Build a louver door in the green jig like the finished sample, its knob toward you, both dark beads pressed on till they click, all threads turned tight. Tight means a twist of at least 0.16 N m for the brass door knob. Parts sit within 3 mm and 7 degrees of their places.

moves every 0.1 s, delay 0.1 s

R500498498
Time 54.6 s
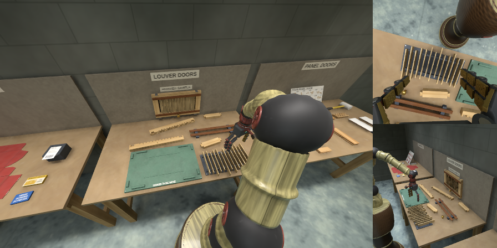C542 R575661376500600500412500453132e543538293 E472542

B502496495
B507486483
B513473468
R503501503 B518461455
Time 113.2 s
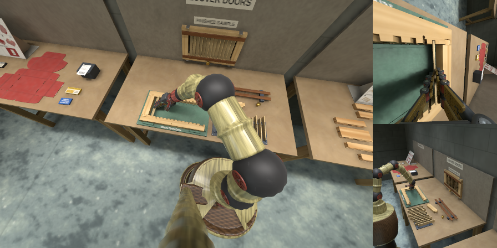C566 R441703377430570512431429513005e518574306 E511566

hold
hold
R500498499500500500500
hold
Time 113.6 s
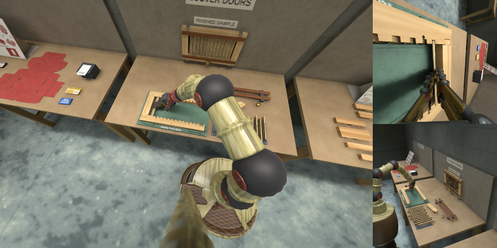C566 R441703377430570513431429513005e518574306 E511566

R501498499
R501498499500500500510
R501498499500500500507
hold
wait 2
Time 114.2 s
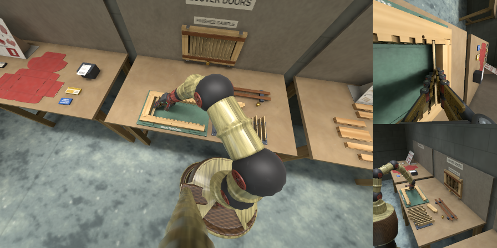C566 R441703377430571512431429513005e518574306 E511566

hold
hold
hold
R503496498
R507492497
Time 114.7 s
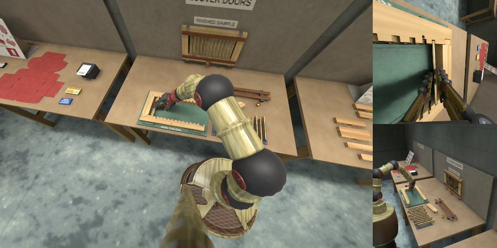C566 R441703377430571512431429513013e518574306 E511566

R515484496
R524479494500500499500
R536479490499500496500
R545483486498500493503
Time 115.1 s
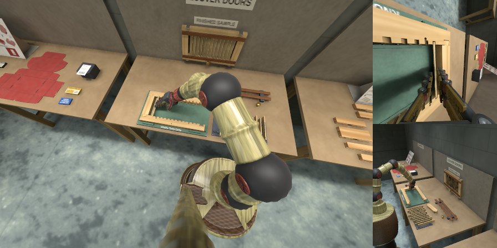C566 R447698376431571513430429513013e522569303 E511566

R550489484498500491500
R552494483498499490500
R552496483498499489500
R552496483497500488500
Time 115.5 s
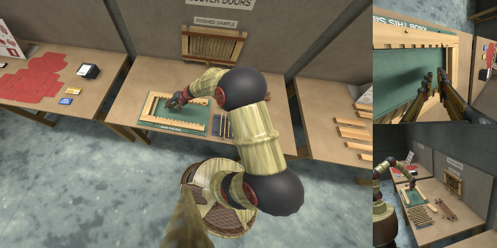C566 R467693370439578511423438514015e530559297 E511566

R552495483497500488500
R553496483497500488500
R553496483498500488500
R553496483498500488500
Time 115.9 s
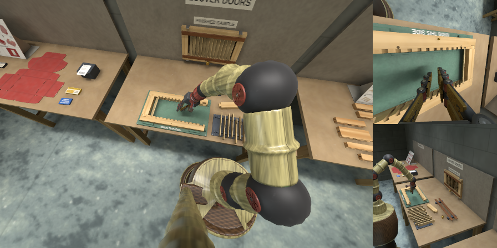C566 R489692363452588509414452516016e537551291 E511566

R553496482497499488500
R553496483497499488500
R553495483497500488500
R553495482497500488500
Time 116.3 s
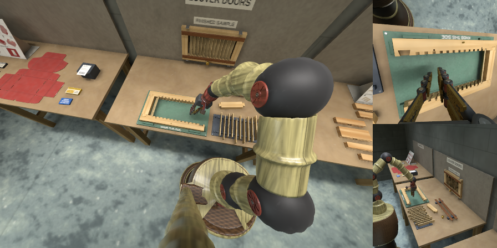C566 R512690357467594506407466517016e542545285 E511566

R553495483497500488500
R553496483498500488500
R553496483498500488500
R553496482497500488500
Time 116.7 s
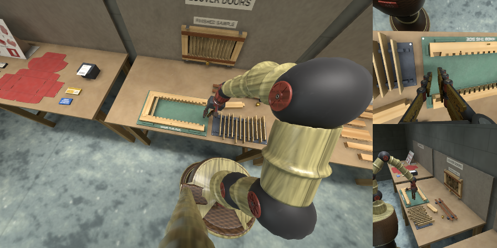C566 R534688350482598504403481517016e547541279 E511566

R550499484497500489500
R544505486498500490500
R530513490499500492500
R515519494499500495500
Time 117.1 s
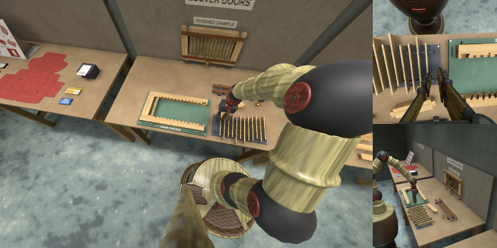C566 R555689344496600501402496518016e551539277 E511566

R505516497
R501508499
hold
R501499498
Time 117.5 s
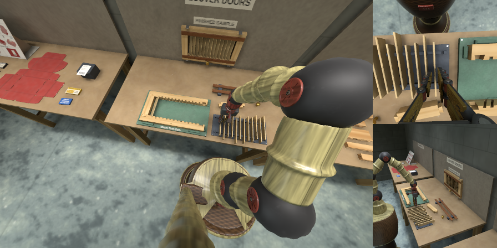C566 R558695343500600500402500518016e551542281 E511566

hold
hold
hold
hold
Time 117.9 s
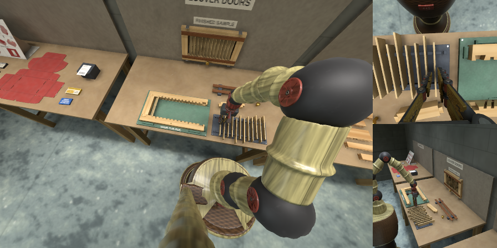C566 R559695343500600500402500518016e551542281 E511566

R501500499
R501503499
R500507499
R500510499
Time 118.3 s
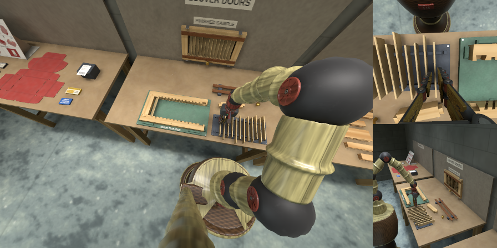C566 R559697343500600500402500518016e552542282 E511566

R501511499
R501511499500500500484
R501508498
R501504498
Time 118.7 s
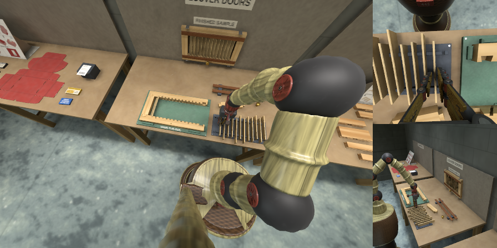C566 R558702343500600499402500518016e552545286 E511566

hold
hold
hold
hold
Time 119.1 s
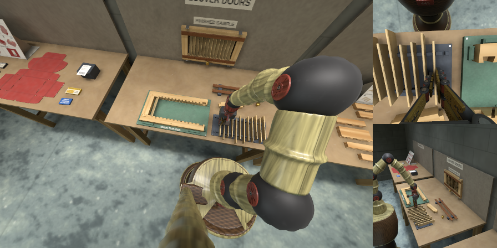C566 R559703343500600500402500518006e552545287 E511566

R500495499
R500489499
R500478499
R498468500500500501500
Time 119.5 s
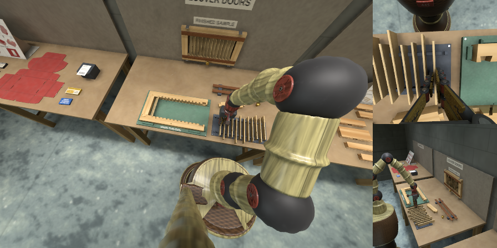C566 R558700342500600500402500518005e552544285 E511566

R484468504501500504500
R468474510501501508500
R455486514502500511500
R449495517503500513500
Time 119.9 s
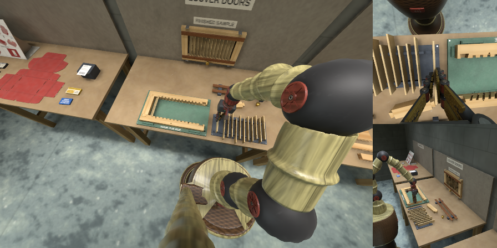C566 R549688346493600502402493518005e549539278 E511566

R446500516503500513500
R446499516503500514500
R447498516504500514500
R447498516504501514500
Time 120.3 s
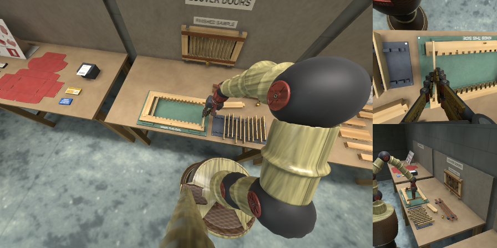C566 R526688353476597505405476518005e546541280 E511566

R447499516504501514500
R447499516504500514500
R447499516504500514500
R447498516504500514500
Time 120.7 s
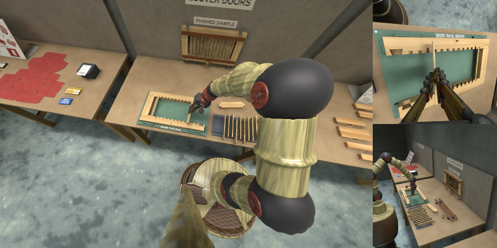C566 R503688360459591510411458517005e541545285 E511566

R447498516504500514500
R447498516504501514500
R448498516504501514500
R450499515504501513500
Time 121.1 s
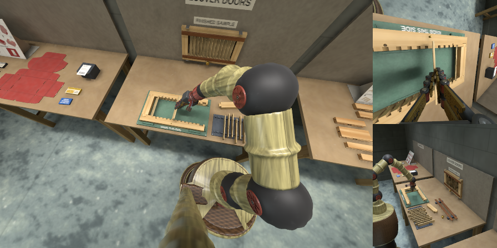C566 R479688368443581514421441515005e536552290 E511566

R454503513503500511500
R460507510503500509500
R470511507502501506500
R480512504
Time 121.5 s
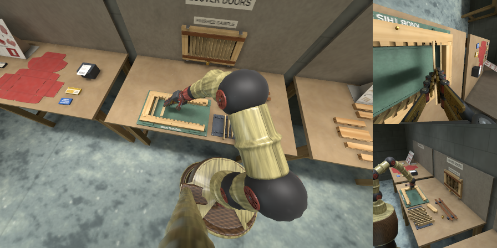C566 R460691373432572517429430513005e530560296 E511566

R489509501
R495504500
hold
R500500498
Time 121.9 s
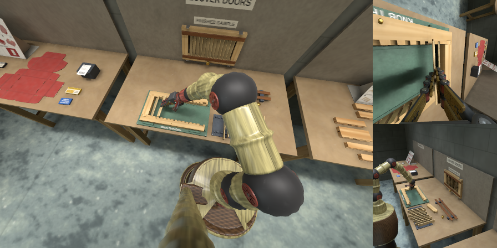C566 R456695374432571518430429513005e527565298 E511566

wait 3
R501498499
hold
hold
R499500499
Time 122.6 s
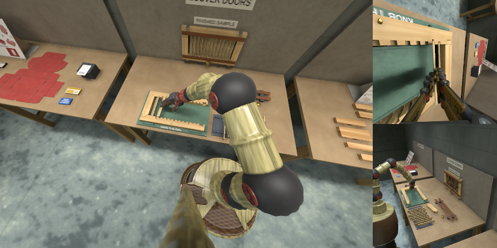C566 R456695374432571518430429513005e526565298 E511566

R496502500
R495504499
R495503498
R495503498
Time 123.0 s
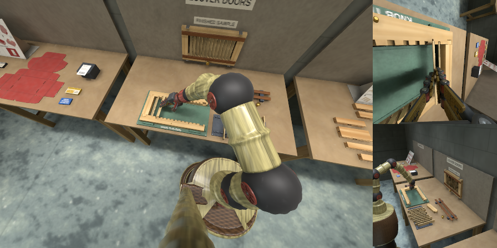C566 R454697374432571518430429513005e525566299 E511566

R495504499500499501500
R493506501499498501500
R491509503498498501500
R491509503498498500500
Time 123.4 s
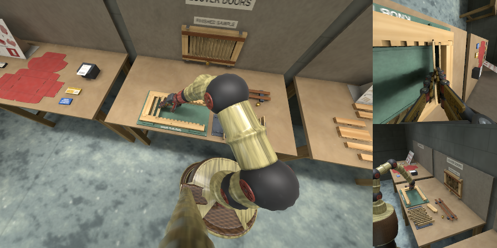C566 R451699375431570516431429513005e524569302 E511566

R492508501499498501500
R495504500499499501500
R498501499
hold
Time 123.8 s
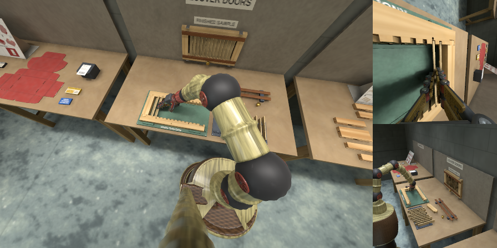C566 R448703375430570512431429513005e522573305 E511566

hold
R500498499500500500510
R500498499500500500507
hold
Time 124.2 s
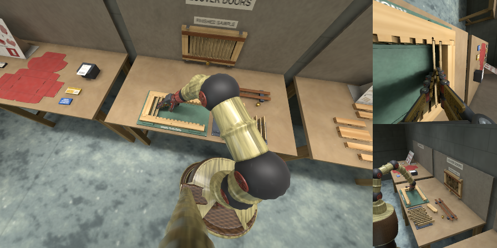C566 R447704376430570512431429513005e521573306 E511566

hold
hold
hold
hold
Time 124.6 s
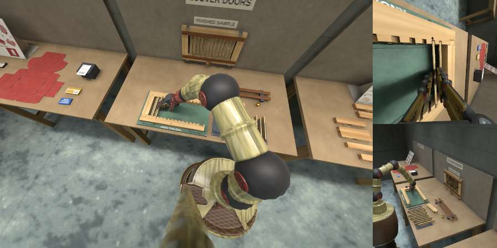C566 R447704376430570512431429513013e521573306 E511566

R501498499
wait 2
R503495498
R507492497
R516485496500500499500
R525479493
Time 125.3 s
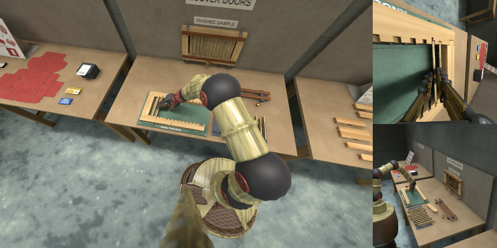C566 R448702375430570512431429513013e522572305 E511566

R536478490500500497500
R545484485499500493503
R550489482498500491500
R552494481498499489500
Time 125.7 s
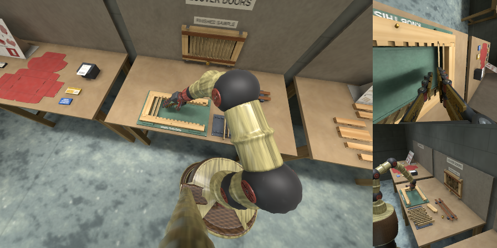C566 R463695372434574512427433514013e529563299 E511566

R552496481497499489500
R552496481497500489500
R553496481497500488500
R553496481498500488500
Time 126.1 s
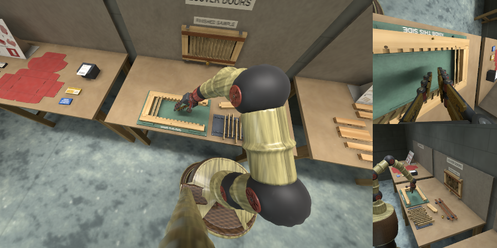C566 R485693364445583510418444515016e537554292 E511566

R552496481498500488500
R552495481497500488500
R553496481497500488500
R554496481497500488500
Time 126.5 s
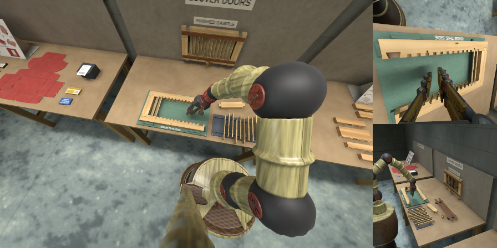C566 R507691357459591508411458517016e542547285 E511566

R553496480497499488500
R553495480497499488500
R553495480498500488500
R553495481498500488500
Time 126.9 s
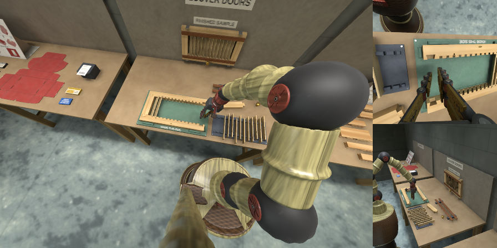C566 R529689349474596504405473517016e547542279 E511566

R553496480497500488500
R552496481497500488500
R549499482498500488500
R544504484498500489500
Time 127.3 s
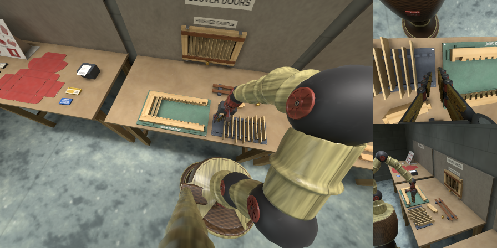C566 R551688341489599502402489518016e551538273 E511566

R530513488498500492500
R516519494
R506516497
R502508498
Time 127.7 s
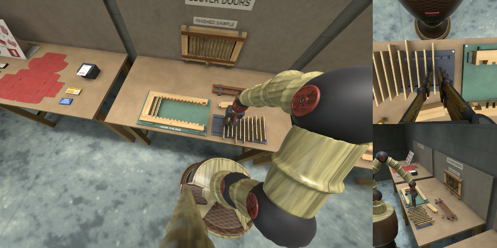C566 R564693337499600500402499518016e553540276 E511566

R501502498
R501499498500500499500
hold
hold
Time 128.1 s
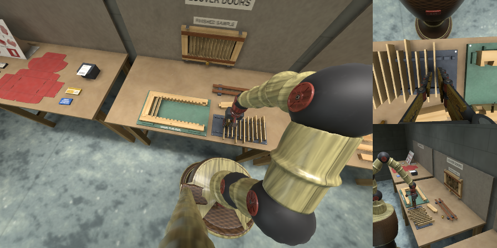C566 R565695337500600500402500518016e554541277 E511566

R500499499
hold
R500499499
R500499499
hold
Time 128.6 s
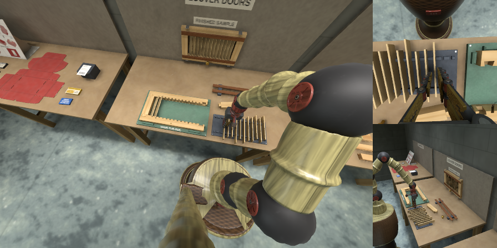C566 R564696337500600500402500518016e553541277 E511566

hold
R500501499
R500503499
R501507498
R501510498
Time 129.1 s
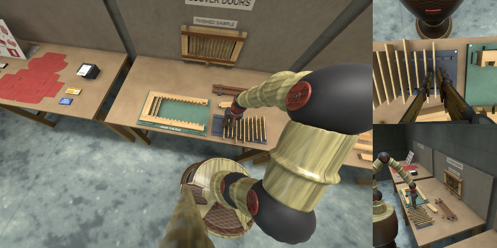C566 R564697337500600500402500518016e553541278 E511566

R500512498
R500511499501500500484
R501507500
R501503499
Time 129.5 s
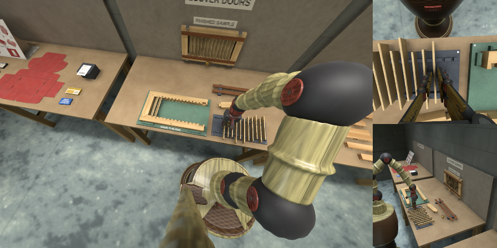C566 R564702336500600500402500518016e554544282 E511566

hold
hold
R501499499
hold
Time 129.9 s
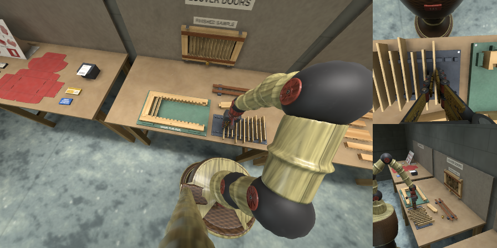C566 R564703337500600500402500518005e554544283 E511566

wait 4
R501499499
hold
hold
R501495499
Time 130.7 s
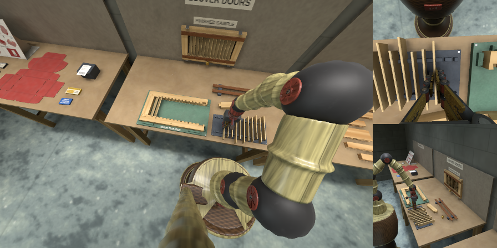C566 R564703337500600500402500518005e554544283 E511566

R501490499
R500478499
R497468500500500501500
R483467505501500504500
